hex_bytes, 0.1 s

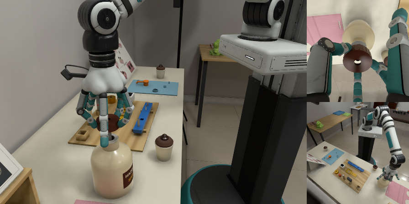R -114 297 509, 0 100 -1, 91 0 41, 51, tips 0 -34 146, 95 -31 143, 19 27 146, -20 27 146, -95 -31 143. Base. Camera 519, 1 43 90, 100 -1 0

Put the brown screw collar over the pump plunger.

80380884B800800800C51800800800800800800800800800800800800800800800800800800
